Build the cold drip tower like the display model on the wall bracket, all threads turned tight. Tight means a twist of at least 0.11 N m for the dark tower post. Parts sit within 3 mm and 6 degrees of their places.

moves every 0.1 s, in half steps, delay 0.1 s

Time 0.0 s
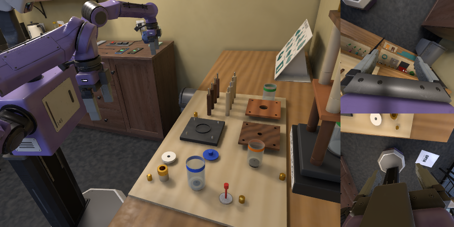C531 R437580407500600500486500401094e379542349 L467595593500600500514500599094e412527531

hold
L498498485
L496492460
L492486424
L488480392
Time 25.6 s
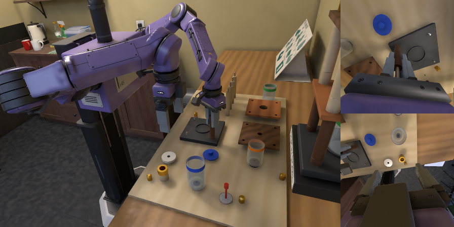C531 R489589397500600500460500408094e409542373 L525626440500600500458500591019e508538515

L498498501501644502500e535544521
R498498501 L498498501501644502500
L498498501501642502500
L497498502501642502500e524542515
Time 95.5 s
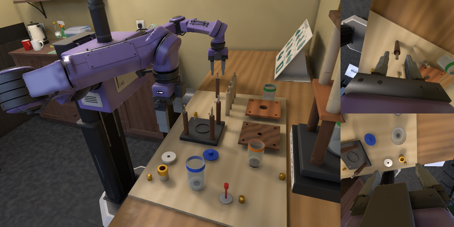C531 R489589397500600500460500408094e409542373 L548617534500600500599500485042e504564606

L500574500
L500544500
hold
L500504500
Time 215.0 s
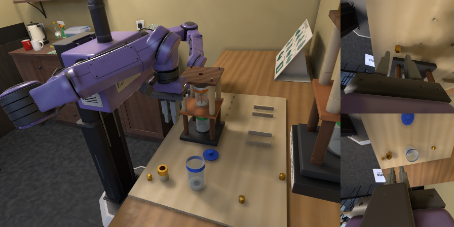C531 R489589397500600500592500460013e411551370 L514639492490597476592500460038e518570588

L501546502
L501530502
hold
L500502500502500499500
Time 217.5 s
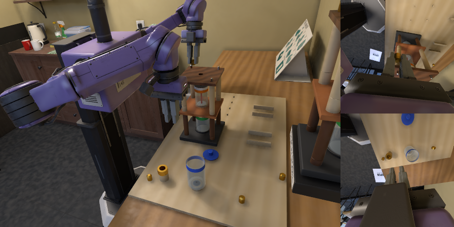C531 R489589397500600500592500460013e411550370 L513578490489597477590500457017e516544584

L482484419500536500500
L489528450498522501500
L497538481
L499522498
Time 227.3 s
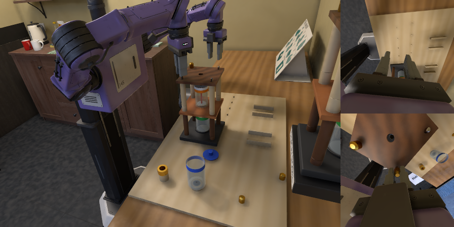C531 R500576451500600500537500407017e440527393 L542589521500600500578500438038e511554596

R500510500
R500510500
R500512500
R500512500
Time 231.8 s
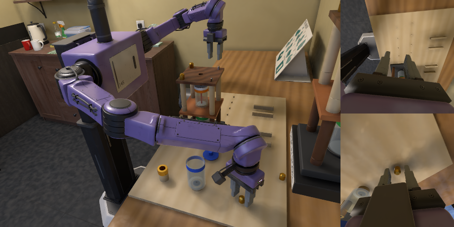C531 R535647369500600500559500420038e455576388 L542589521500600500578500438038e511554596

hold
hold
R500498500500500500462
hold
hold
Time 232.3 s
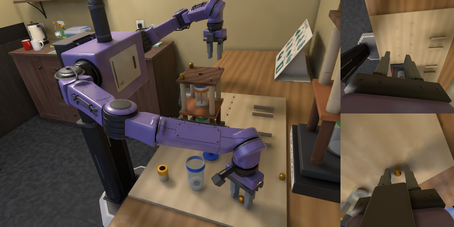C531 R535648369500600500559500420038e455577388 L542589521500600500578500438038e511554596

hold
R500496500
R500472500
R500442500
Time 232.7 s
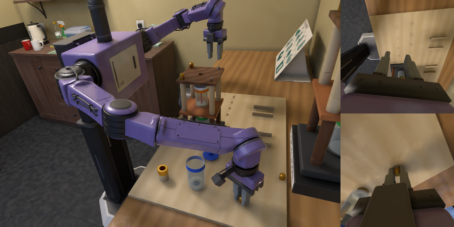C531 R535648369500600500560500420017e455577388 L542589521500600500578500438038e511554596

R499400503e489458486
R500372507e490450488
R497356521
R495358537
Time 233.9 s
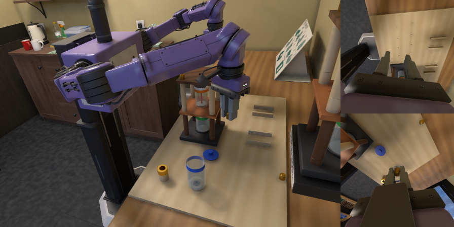C531 R531590402501600500560499420017e448549386 L542589521500600500578500438038e511554596

R483416627
R483418627
R485426628
R484444624e518454555
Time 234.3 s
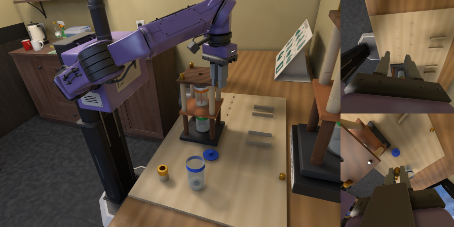C531 R527575425500600500560500420017e451538393 L542589521500600500578500438038e511554596

R488486593e516482533
R493526552e512508507
R497536518
hold
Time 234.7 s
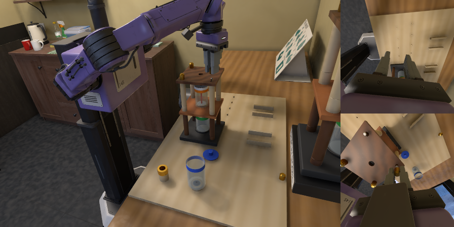C531 R525573440500600499560500420017e453533400 L542589522500600500578500438038e511554596

hold
R498500501
hold
hold
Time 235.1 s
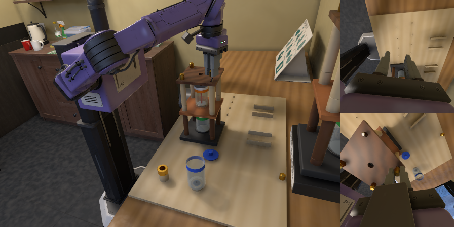C531 R525575441500600500560500420017e453534399 L542589521500600500578500438038e511554596

R501502497
R502502499
R500506500
R501508502
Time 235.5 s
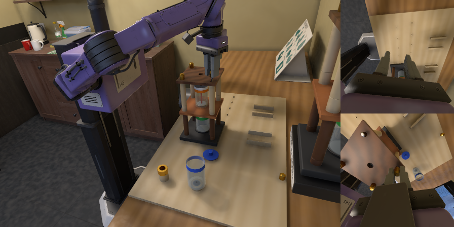C531 R525575440500600500560500420017e453535399 L542589521500600500578500438038e511554596

R500512500
R500512500
R499512498
R499518498
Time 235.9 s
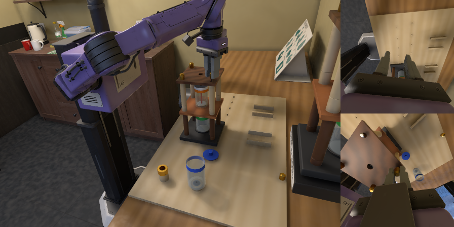C531 R525576441500600500560500420017e454535399 L542589521500600500578500438038e511554596

R502500499
R502496499
hold
hold
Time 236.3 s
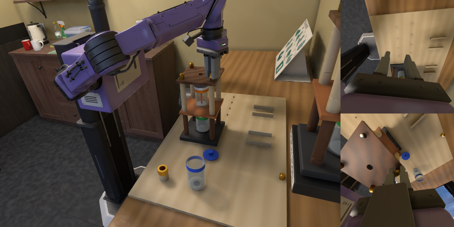C531 R526577440500600500560500420017e453535399 L542589521500600500578500438038e511554596

hold
hold
hold
R500494500
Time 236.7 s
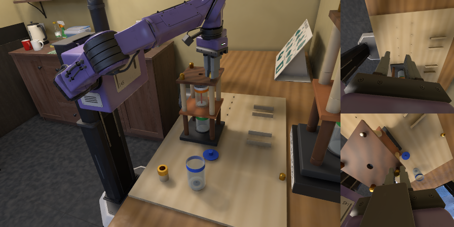C531 R525576440500600500560500420017e453535399 L542589521500600500578500438038e511554596

R500490500
hold
hold
hold
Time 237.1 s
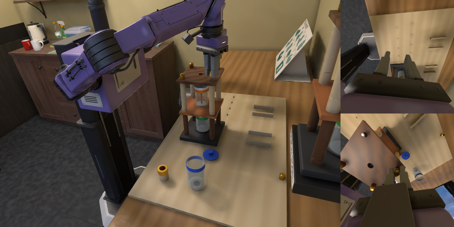C531 R525575441500600500560500420017e453534399 L542589521500600500578500438038e511554596

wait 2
R500500500
R502502499
hold
R500504500
R500506500
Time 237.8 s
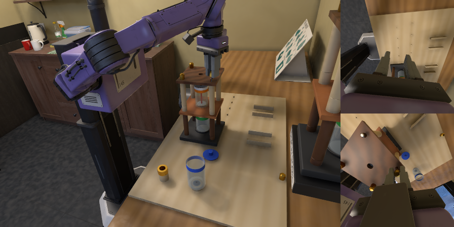C531 R526575440500600500560500420017e453534400 L542589521500600500578500438038e511554596

R500510500
R500510500
R498510501
R500512500
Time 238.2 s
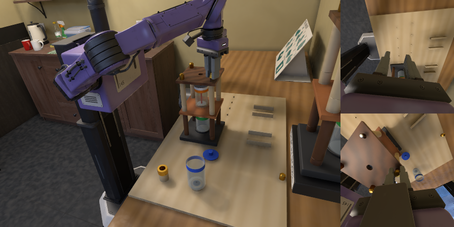C531 R526577440500600500560500420017e454535399 L542589521500600500578500438038e511554596

R500512500
R500510500
R499512498
R501500497
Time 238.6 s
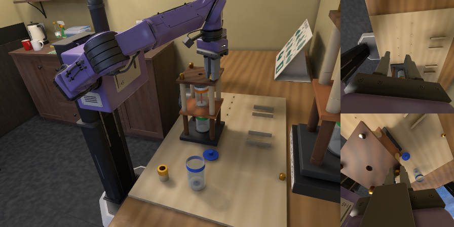C531 R526578441500600500560500420017e454535399 L542589521500600500578500438038e511554596

hold
hold
hold
R498500501
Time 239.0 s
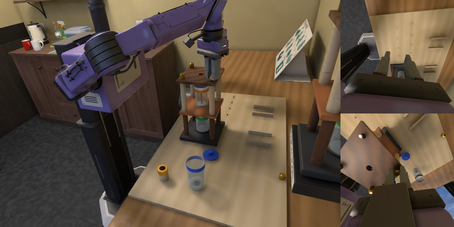C531 R526578440500600500560500420017e454535399 L542589521500600500578500438038e511554596

hold
hold
hold
R499490498
R499480498
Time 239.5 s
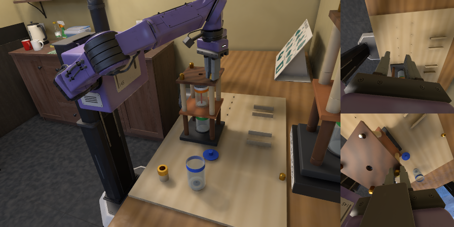C531 R526578441500600500560500420017e454535399 L542589521500600500578500438038e511554596

R500480500
hold
hold
hold
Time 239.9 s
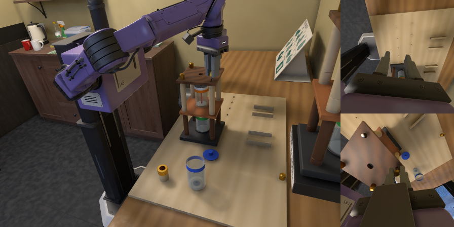C531 R526575440500600500560500420017e453534400 L542589521500600500578500438038e511554596

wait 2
R498502501
R498504501
R500508500
R499510498
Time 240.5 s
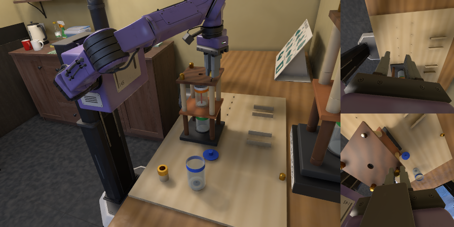C531 R526575441500600500560500420017e453534400 L542589521500600500578500438038e511554596

R499512498
R500512500
R500514500
R500512500
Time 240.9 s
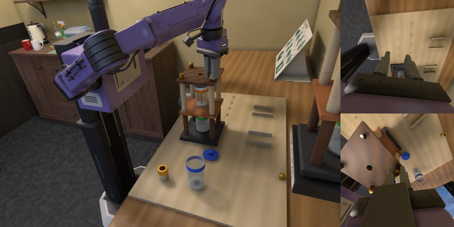C531 R526577441500600500560500420017e453534399 L542589521500600500578500438038e511554596

R499512498
R500500500
hold
hold
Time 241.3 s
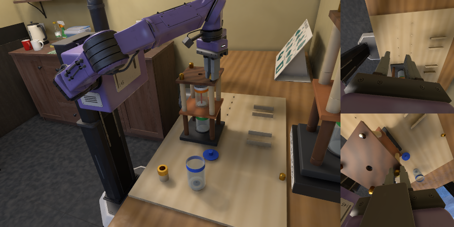C531 R526578441500600500560500420017e453534399 L542589522500600500578500438038e511554596

hold
hold
hold
R499500498
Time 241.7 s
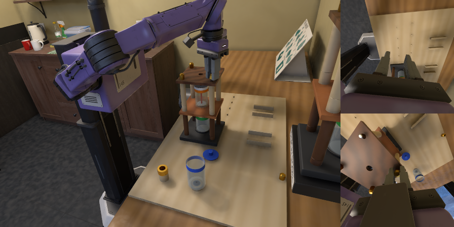C531 R526578441500600500560500420017e453534399 L542589521500600500578500438038e511554596

R499500498500500500521
hold
hold
hold
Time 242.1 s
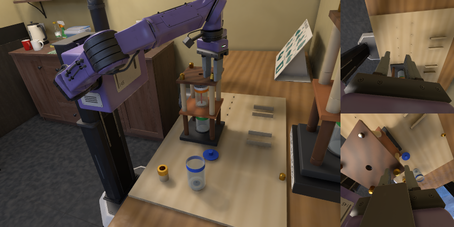C531 R526578441500600500560500420038e453534399 L542589521500600500578500438038e511554596

R500498500
R500480500
R500454500
R504416495499504498500
R509390487498508497500e493456538
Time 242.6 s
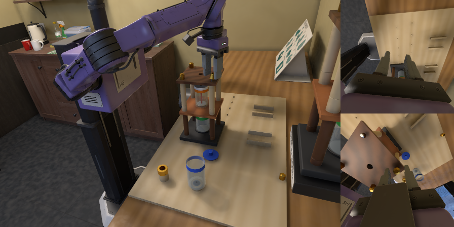C531 R526575440500600500560500420038e453533400 L542589521500600500578500438038e511554596

R526420462496524486500e493474519
R545480433491540475500e490500488
R558548413491552468500e486524459
R560586412494550468500e486538448
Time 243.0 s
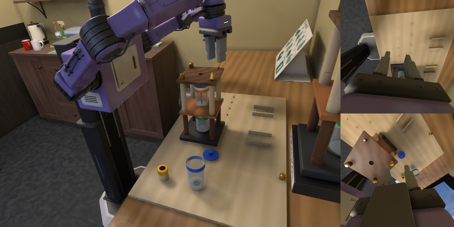C531 R530561435507600497549494413038e451528404 L542589522500600500578500438038e511554596

R554608418497548469500e486548445
R553612423498546468500e488550448
R552614425499544465500e489552453
R552614425502544466500e490552459
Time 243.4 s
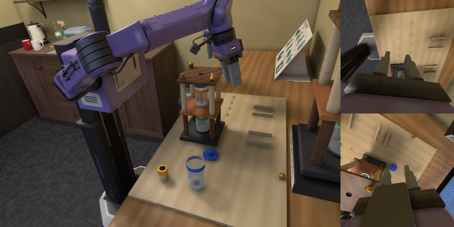C531 R540578420524596489518485403038e450535395 L542589521500600500578500438038e511554596

R552614425504542465500e494552464
R553614423505542463500e498554471
R553614426507540462500e501556476
R554614428508538464500e508560483
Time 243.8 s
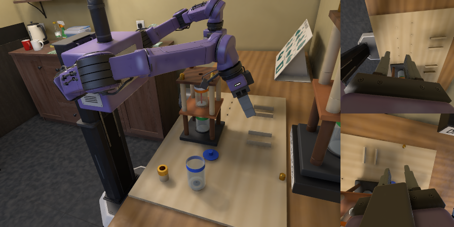C531 R550598406540590482488486402038e449544388 L542589521500600500578500438038e511554596

R558610430510532467500e519562493
R564610433508528471500e529568505
R573608439506520480500
R579606450503510486500
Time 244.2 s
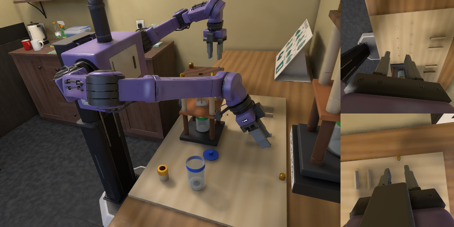C531 R561618393553582477465496406038e452555387 L542589521500600500578500438038e511554596

R567592464
R544576479
R521548492
hold
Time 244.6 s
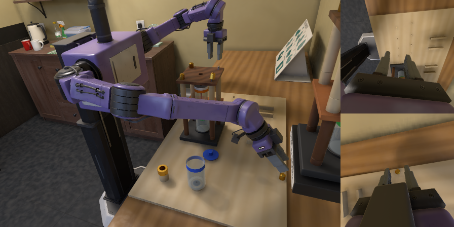C531 R573635386556579476460500408038e461568395 L543589521500600500578500438038e511554596

hold
R500502500
hold
hold
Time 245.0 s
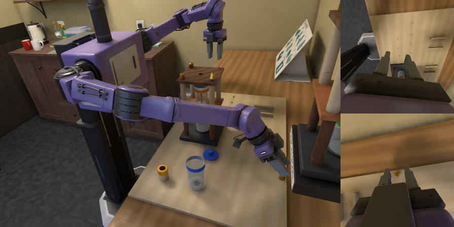C531 R574637386557579476461500408038e462570396 L542589521500600500578500438038e511554596

R500518504500502500500
R498534508
R498548508
R500544504
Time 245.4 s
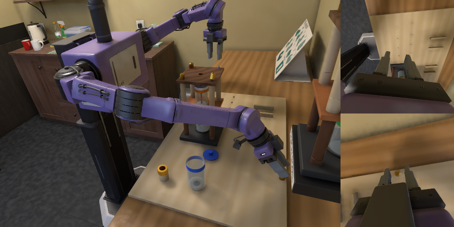C531 R574640386556579475460500408038e463571397 L542589521500600500578500438038e511554596

R500530500e503524505
hold
hold
hold
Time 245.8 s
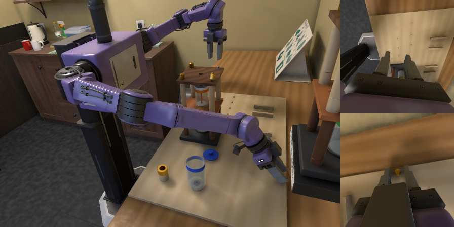C531 R574646387556579475460500408038e464575398 L542589521500600500578500438038e511554596

hold
R500500500500500500462
hold
hold
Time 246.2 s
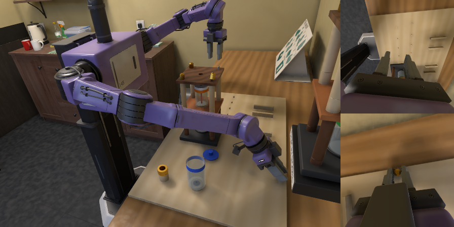C531 R574646387556579475460500408017e464575398 L542589521500600500578500438038e511554596

hold
R500496500
R498474501
R495446503
R480410510
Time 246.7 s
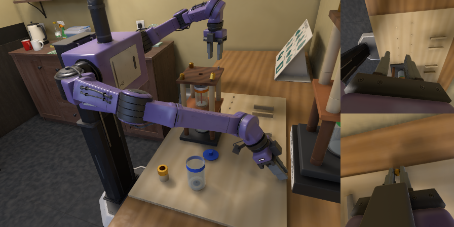C531 R574644387556579475460500408017e464574398 L542589521500600500578500438038e511554596

R463386516e459424455
R447372522e446420449
R441370526e439424453
R440372529
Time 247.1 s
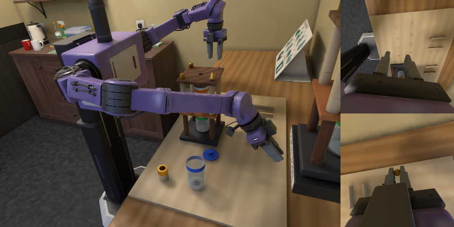C531 R567624390557578475460500408017e457562391 L542589521500600500578500438038e511554596

R440372529501500502500
R439372531e444434479
R440374536e448440486
R441380549e456444495
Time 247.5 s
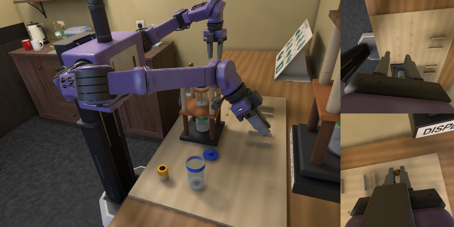C531 R556601395557579475460500408017e446549385 L542589521500600500578500438038e511554596

R446386565e465442505
R454400588e481442519
R462414607e496442531
R471434625e511444543
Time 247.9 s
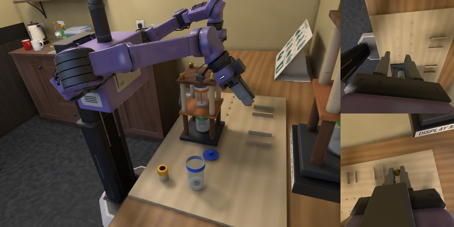C531 R547581407557579475460500408017e439538385 L542589521500600500578500438038e511554596

R478448633e522446553
R481458638e527450561
R483462637500498500500e529452567
R484462638e528454574
